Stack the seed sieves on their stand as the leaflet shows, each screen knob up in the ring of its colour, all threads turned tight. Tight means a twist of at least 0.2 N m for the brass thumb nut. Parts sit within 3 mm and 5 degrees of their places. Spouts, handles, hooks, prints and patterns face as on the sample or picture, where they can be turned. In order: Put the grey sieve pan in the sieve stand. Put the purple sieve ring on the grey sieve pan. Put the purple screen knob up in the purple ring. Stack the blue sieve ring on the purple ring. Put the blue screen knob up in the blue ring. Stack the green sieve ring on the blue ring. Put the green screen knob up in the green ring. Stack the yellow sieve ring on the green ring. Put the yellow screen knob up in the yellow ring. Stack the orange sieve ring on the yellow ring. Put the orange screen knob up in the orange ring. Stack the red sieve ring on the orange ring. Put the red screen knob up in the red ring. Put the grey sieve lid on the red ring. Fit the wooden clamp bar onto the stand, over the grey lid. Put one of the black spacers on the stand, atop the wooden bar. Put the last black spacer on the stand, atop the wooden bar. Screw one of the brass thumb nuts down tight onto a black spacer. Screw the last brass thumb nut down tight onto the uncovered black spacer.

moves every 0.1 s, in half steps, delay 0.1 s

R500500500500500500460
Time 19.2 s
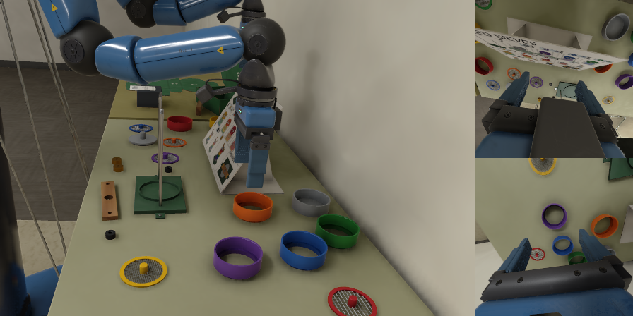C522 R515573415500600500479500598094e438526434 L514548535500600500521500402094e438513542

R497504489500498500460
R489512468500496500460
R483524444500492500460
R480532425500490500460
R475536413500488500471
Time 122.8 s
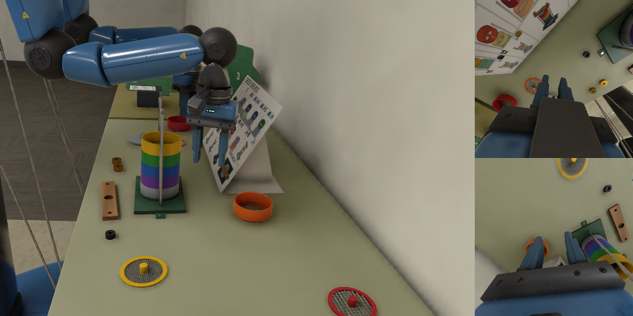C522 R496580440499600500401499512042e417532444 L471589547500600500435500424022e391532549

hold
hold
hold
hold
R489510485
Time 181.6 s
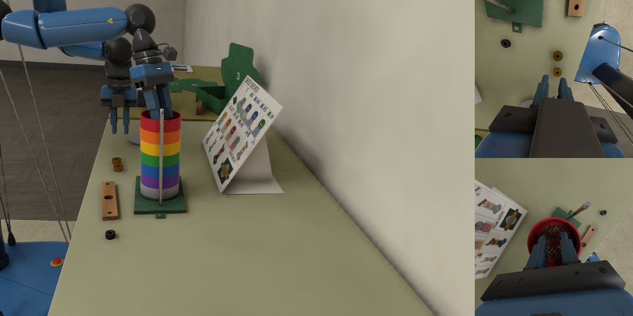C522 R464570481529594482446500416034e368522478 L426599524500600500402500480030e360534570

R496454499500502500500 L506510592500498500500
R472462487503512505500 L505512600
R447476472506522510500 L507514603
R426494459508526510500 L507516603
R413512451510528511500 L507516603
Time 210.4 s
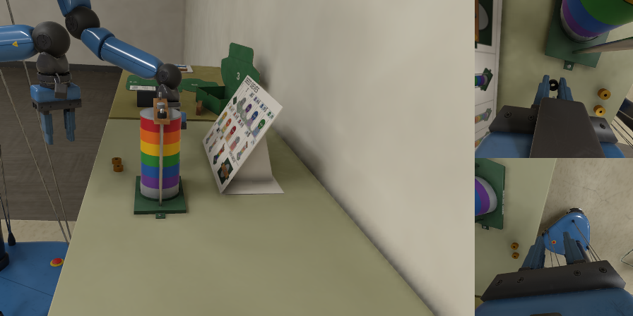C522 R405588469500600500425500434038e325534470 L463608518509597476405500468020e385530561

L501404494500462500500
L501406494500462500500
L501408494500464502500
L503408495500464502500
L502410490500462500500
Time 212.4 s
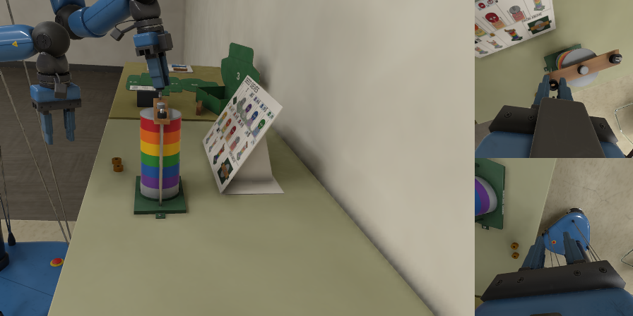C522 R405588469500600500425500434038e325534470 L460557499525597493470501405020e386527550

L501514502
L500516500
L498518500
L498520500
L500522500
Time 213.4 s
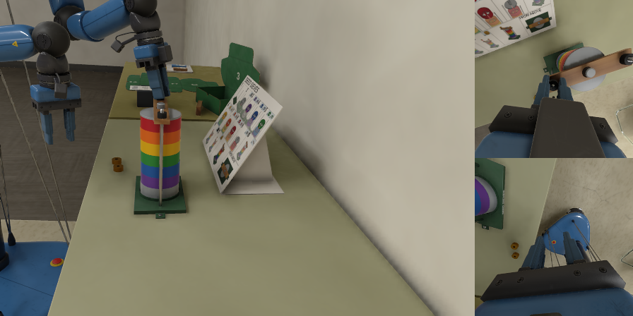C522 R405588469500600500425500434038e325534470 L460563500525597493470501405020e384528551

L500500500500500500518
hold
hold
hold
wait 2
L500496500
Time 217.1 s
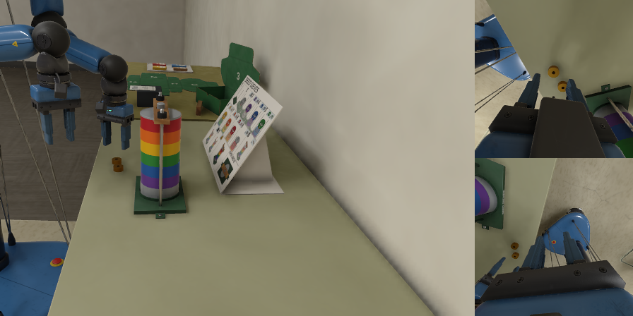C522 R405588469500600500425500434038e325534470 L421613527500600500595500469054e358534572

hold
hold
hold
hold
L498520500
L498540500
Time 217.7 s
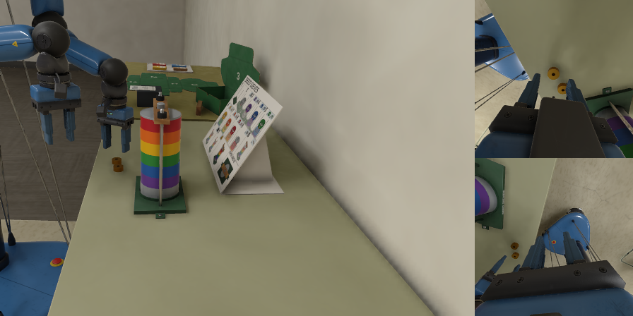C522 R405588469500600500425500434038e325534470 L421616527500600500595500470054e359534571

L500544500
L502536500500500502460
L500524500498500500460
L498514500498500500460
hold
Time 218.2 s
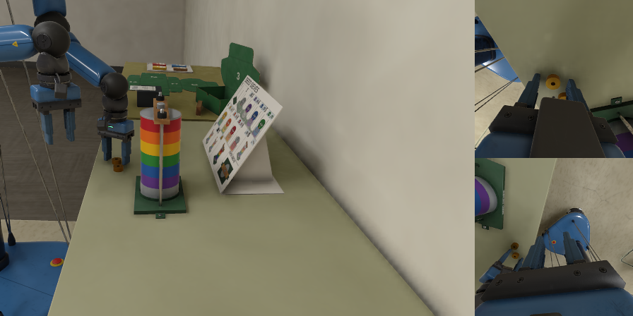C522 R405588469500600500425500434038e325534470 L421625526500600500595500470038e361534570

L500500500500500500460
L500500500500500500469
hold
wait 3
L500480502
L500458500502500500500
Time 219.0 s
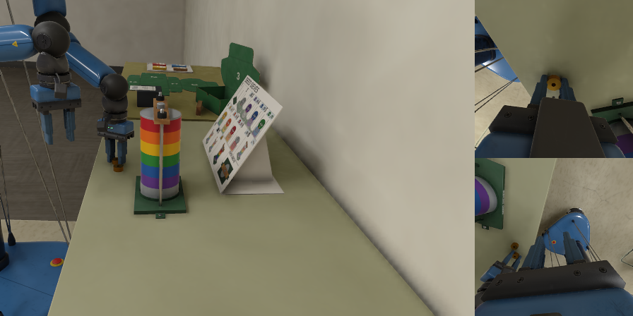C522 R405588469500600500425500434038e325534470 L421624527500600500595500470028e360534570

L504438493502496500500
L506422483500490500500
L513416466500482500500
L519416451500478500500
L524418438500478500500
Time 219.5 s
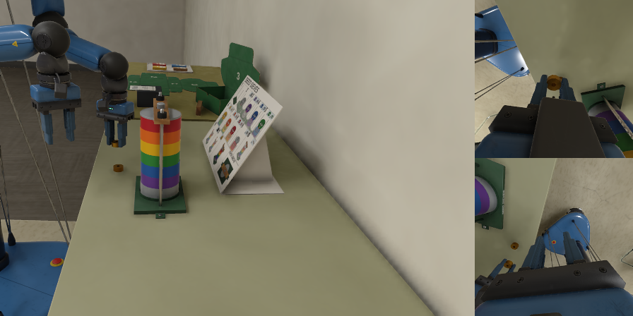C522 R405588469500600500425500434038e325534470 L423605521500600500598500480028e361534569

L525422432500476500500
L526424430500476500500
L525424432500476500500
L525424432500476502500
L528426431500476502500
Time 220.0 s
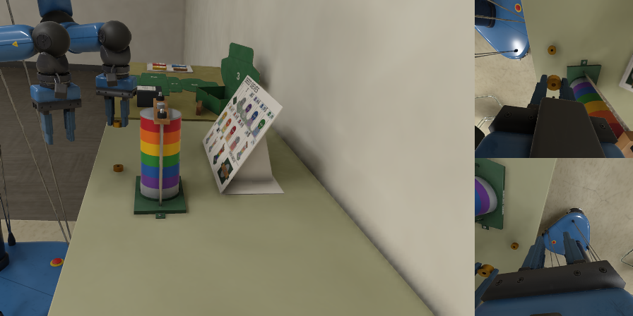C522 R405588469500600500425500434038e325534470 L431581501500600500600500505028e374532556

L534428430500476500500
L540430432500476500500
L548434434500476500500
L556442434500476500500
L564450434500476500500
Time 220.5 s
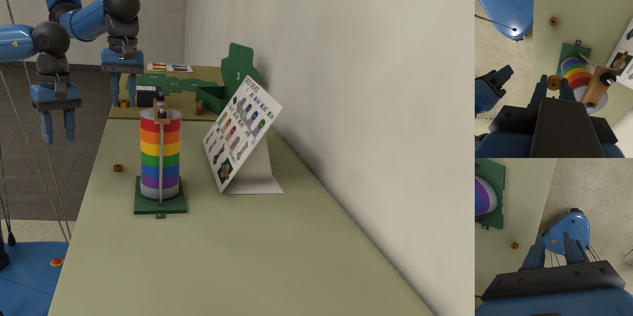C522 R405588469500600500425500434038e325534470 L443563482500600501596500528028e390522538

L572458436498476500500
L578466437499476498500
L577472441499476498500
L564488452499478498500
L546506466498482500500
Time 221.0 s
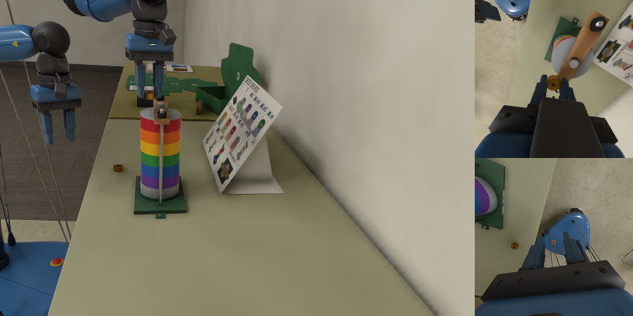C522 R405588469500600500425500434038e325534470 L461554467500600500588500547028e407502522

L523514483500488500500
L508510494
L500506498
hold
hold
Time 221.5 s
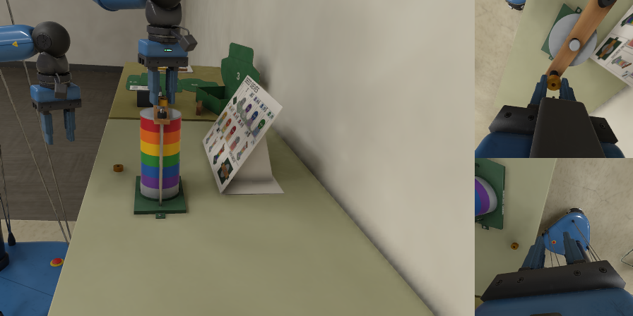C522 R405588469500600500425500434038e325534470 L466557463500600500584500554028e410497520

hold
L500506500
L500512500
L500516500
L500514502
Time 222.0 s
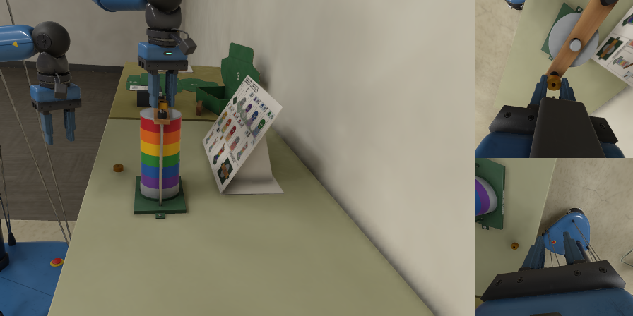C522 R405588469500600500425500434038e325534470 L466559463500600500584500554028e410496519

L500510502
L500508500
hold
hold
hold
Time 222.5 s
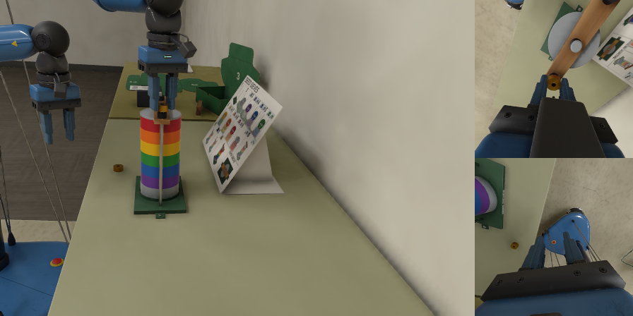C522 R405588470500600500425500434038e325534470 L466560463500600500584500554028e410496519

L500508500500546500500
L500508500500592500500
L500508500500608500500
L500508500500610500500
L500508500500610500500
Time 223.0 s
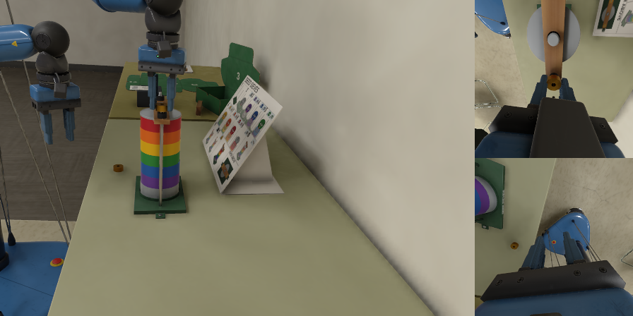C522 R405588469500600500425500434038e325534470 L466560463500600500598500481028e410496519

L500508500500610500500
L500508500500612500500
L502508500500610500500
L502508500500610500500
L502508500500612500500
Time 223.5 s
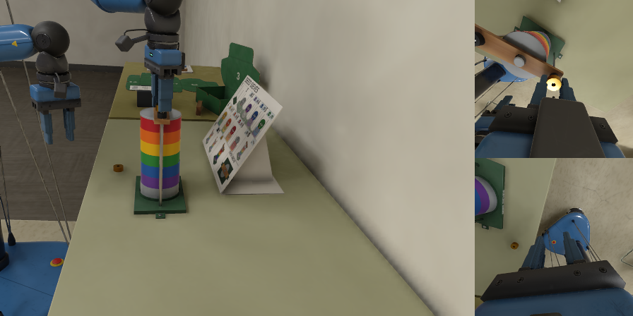C522 R405588470500600500425500434038e325534470 L466560463500600500534500406028e410497520

L502508500500612500500
L502508499500610500500
L502508499500610500500
L502508499500610500500
L502508499502610500500
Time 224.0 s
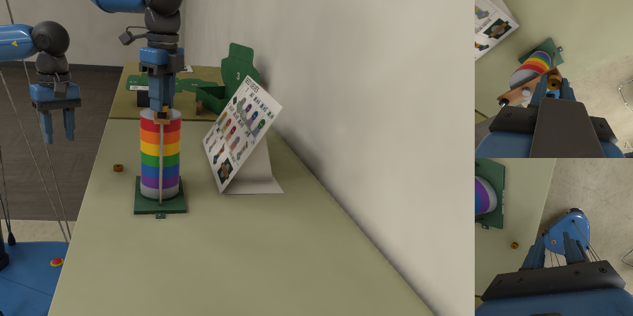C522 R405588470500600500425500434038e325534470 L466560463500600500435500424028e410497520

L500508498500612500500
L500508498500612500500
L500508498502610500500
L500508498500610500500
L500508498500612500500
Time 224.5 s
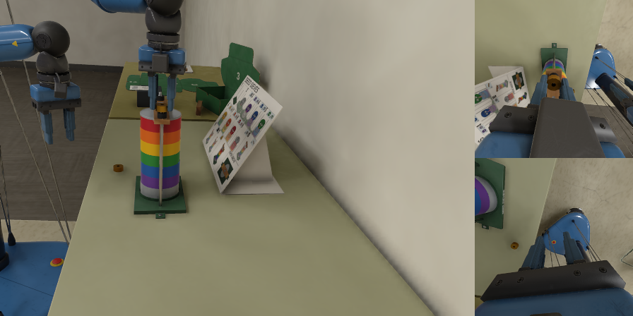C522 R405588470500600500425500434038e325534470 L466560464500600500402500517028e410497520

L500508498500612500500
L500508498500610500500
L499508498500610500500
L499506498500610500500
L499506498500612500500
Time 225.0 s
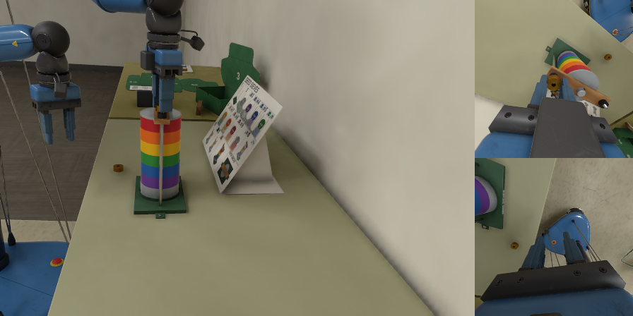C522 R405588470500600500425500434038e325534470 L466560463500600500465500594028e410497520

L499506498500612500500
L498506500500610500500
L498506500500602500500
L498506500500566500500
hold
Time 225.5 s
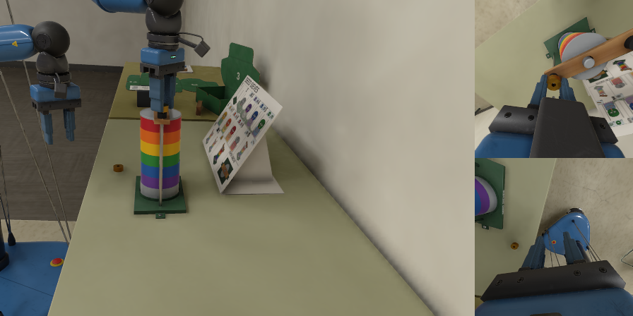C522 R405588469500600500425500434038e325534470 L466560463500600500552500585028e410497520

hold
hold
L498506500500496500526
L498506500500482500500
L498506500500446500500
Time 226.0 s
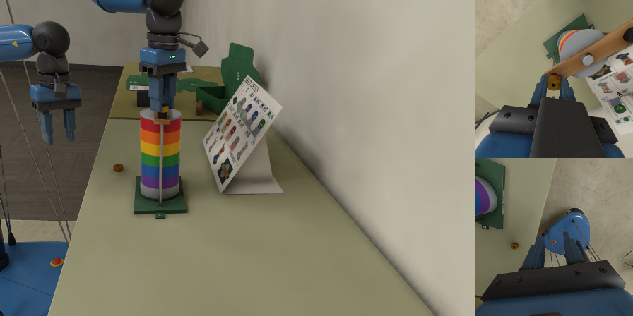C522 R405588469500600500425500434038e325534470 L466560463500600500548500588028e410496520

L498506500500410500500
L500504500500394500500
L500500500500392500500
L500498502500392500500
L500498502500392498500
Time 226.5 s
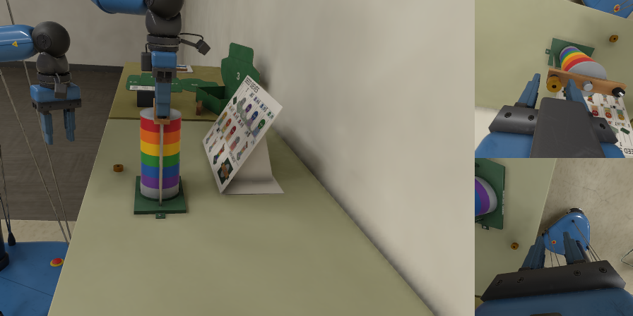C522 R405588469500600500425500434038e325534470 L466561463500600500456500590054e410497520

L500500500500392500500
L500500500500392500500
L500500500500392500500
L498500500500392500500
L500500500500392500500
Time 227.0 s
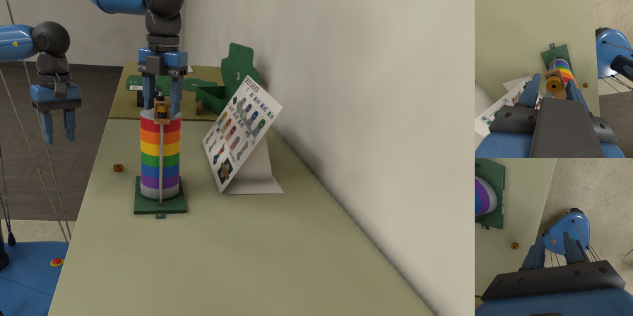C522 R405588469500600500425500434038e325534470 L466561463500600500400500508054e410497520

L500500500500392500500
L500498500500392500500
L500498500500392500500
L500500500500392500500
L500500500500392500500
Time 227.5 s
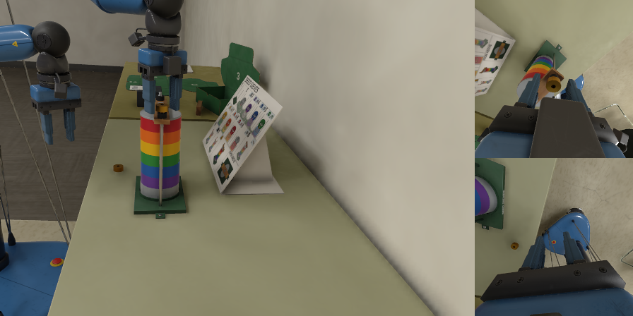C522 R405588469500600500425500434038e325534470 L466561463500600500442500419054e410497520

L500500500500392500500
L498500500500392500500
L498500501500392500500
L500500502500392500500
L500498500500392500500
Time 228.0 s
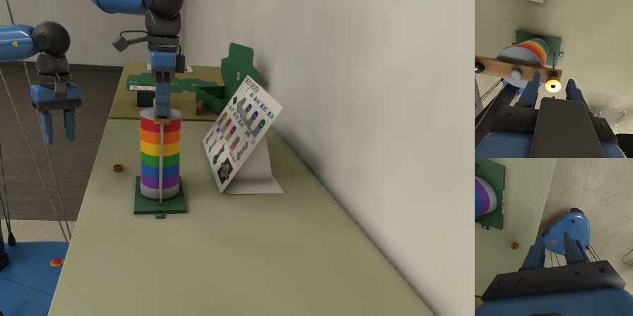C522 R405588469500600500425500434038e325534470 L466562463500600500540500408054e410497520

L500498500500392500500
L500500500500392500500
L500500500500392498500
L500500500500392498500
L498500500500392500460
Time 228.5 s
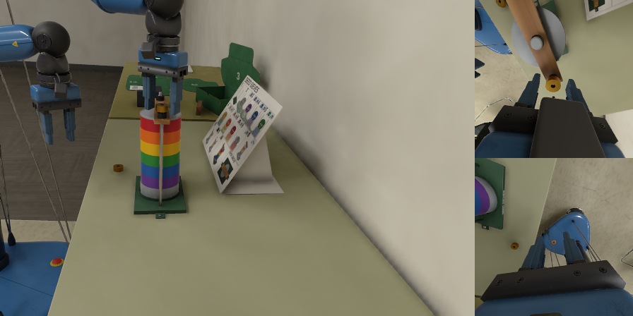C522 R405588469500600500425500434038e325534470 L466561463500600500599500487054e410497519

L500500500498390500460
L500498500500398500460
L500500502500438500500
L500498500500480500461
hold
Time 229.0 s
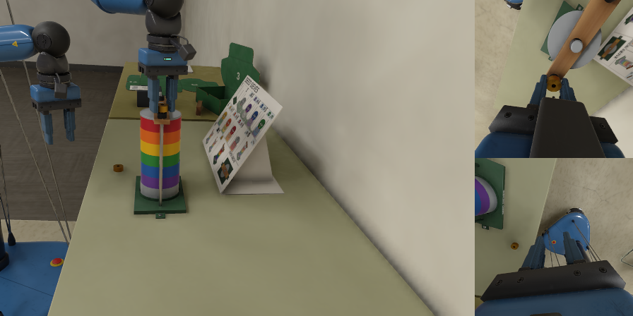C522 R405588469500600500425500434038e325534470 L466561463500600500584500554028e410497520

hold
hold
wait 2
L500500500500546500500
L500500500500592500500
L500500502500608500500
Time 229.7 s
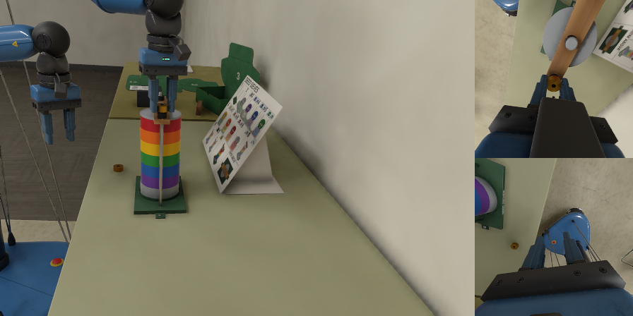C522 R405588469500600500425500434038e325534470 L466561463500600500598500522028e410496520

L500500502500610500500
L500500500500608500500
L500500500500608500500
L500500500500610500500
L502500500500610500500
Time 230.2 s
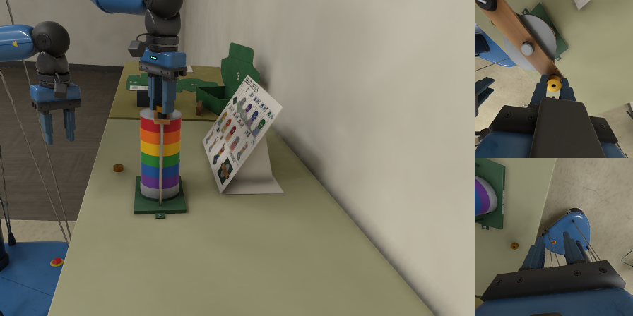C522 R405588469500600500425500434038e325534470 L466561463500600500568500427028e410497520

L502500500500610500500
L502500500500610500500
L502500500500608500500
L502500500500608500500
L502500499500610500500
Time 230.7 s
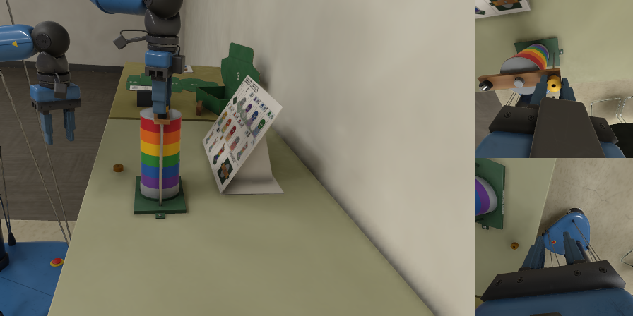C522 R405588469500600500425500434038e325534470 L466561463500600500471500404028e410497520

L502500499500610500500
L502500499500608500500
L502500499500608500500
L500500498500610500500
L500500498500610500500
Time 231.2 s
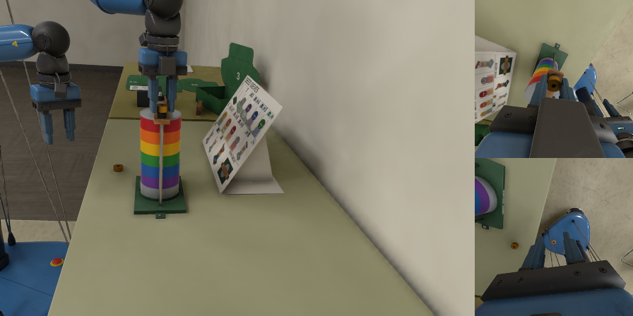C522 R405588469500600500425500434038e325534470 L466562464500600500401500487028e410497520

L500498498500610500500
L500498498500610500500
L500498498500608500500
L499498498500608500500
L499498498500610500500
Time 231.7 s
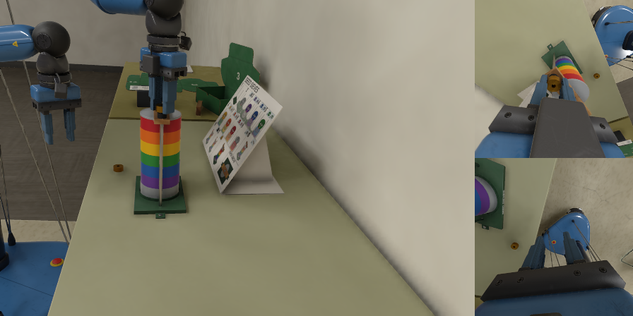C522 R405588469500600500425500434038e325534470 L466562464500600500431500572028e410497520

L499498498500610500500
L499498498500610500500
L499498498500610500500
L498498500500608500500
L498498500500602500500
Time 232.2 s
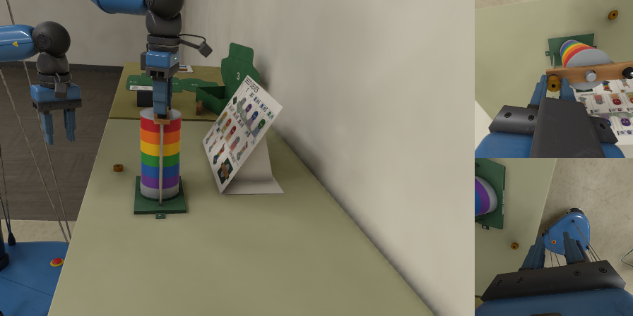C522 R405588469500600500425500434038e325534470 L466562463500600500528500596028e410497520

L498498500500564500500
hold
hold
hold
L498498500500494500526
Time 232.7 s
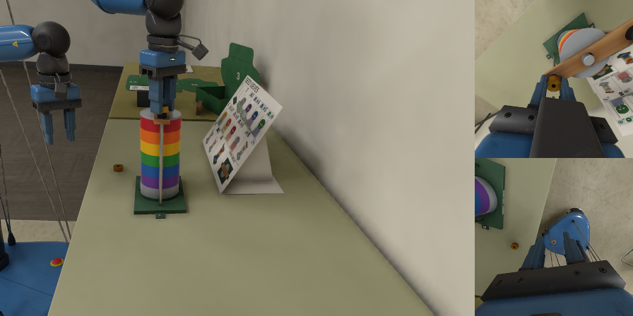C522 R405588469500600500425500434038e325534470 L466562463500600500554500584028e410497520

L498498500500482500500
L498498500500446500500
L498498500500410500500
L500498502500396500500
L500500502500392500500
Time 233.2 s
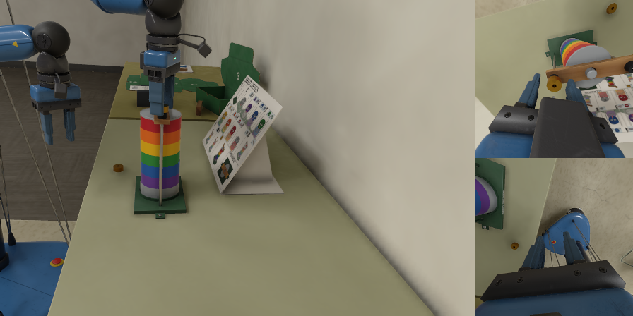C522 R405588469500600500425500434038e325534470 L466561463500600500497500600054e410497520

L500502500500390500500
L500500500500392500500
L500498500500392500500
L500500500500392500500
L500500500500392500500
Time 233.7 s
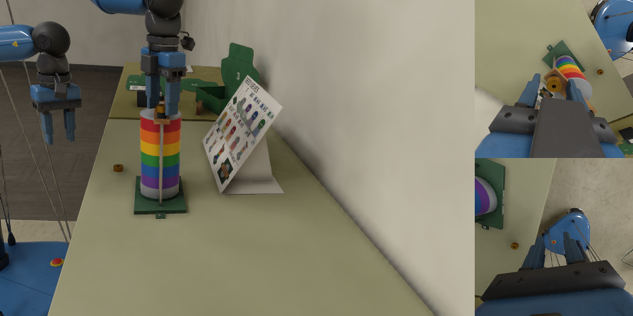C522 R405588469500600500425500434038e325534470 L466562463500600500408500539054e410497520

L500498500500392500500
L500498502500392500500
L500500502500392500500
L500500500500392500500
L500500500500392500500
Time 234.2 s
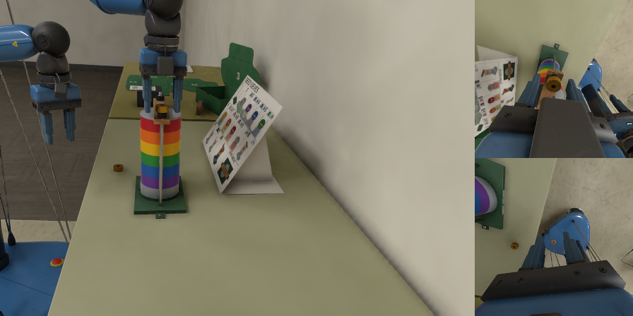C522 R405588469500600500425500434038e325534470 L466562463500600500414500449054e410497520

L498500500500392500500
L498500500500392500500
L500498500500392500500
L500498500500392500500
L500500500500392500500
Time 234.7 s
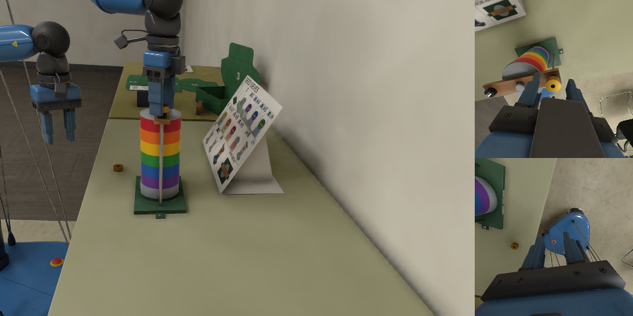C522 R405588469500600500425500434038e325534470 L466561463500600500500500400054e410497519

L500500500498392500500
L500500500498392500500
L500500502500392500500
L500498500500392500500
L500498500500392500500
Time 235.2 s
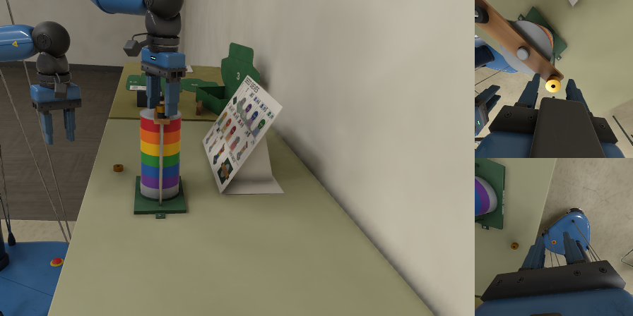C522 R405588469500600500425500434038e325534470 L466562463500600500586500449054e410497520

L500500500500392500500
L500500500500390500460
L500500500500392500460
L500500500500400500460
L498498501500438500460
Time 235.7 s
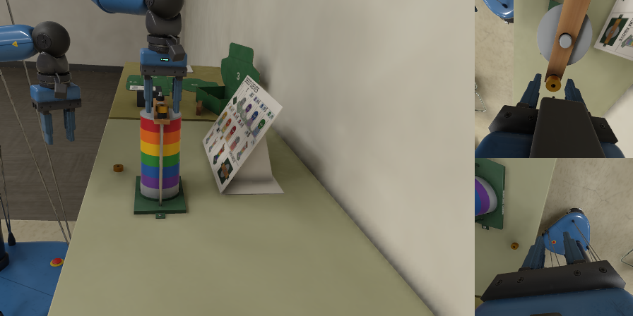C522 R405588469500600500425500434038e325534470 L466562463500600500589500546035e410496519

L498498501500478500465
hold
hold
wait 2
L500498500500546500500
L500498500500594500500
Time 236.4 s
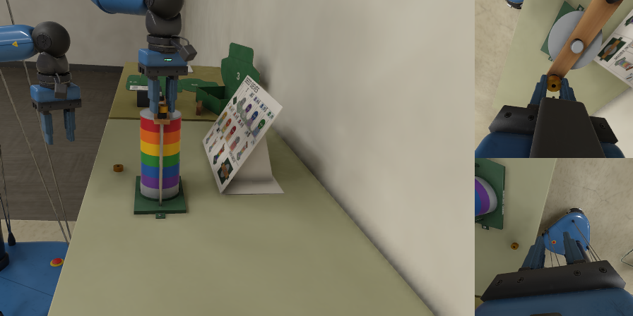C522 R405588469500600500425500434038e325534470 L466562463500600500587500550028e410497520

L500498502500608500500
L500498502500608500500
L500498502500610500500
L500498500500610500500
L500498500500610500500
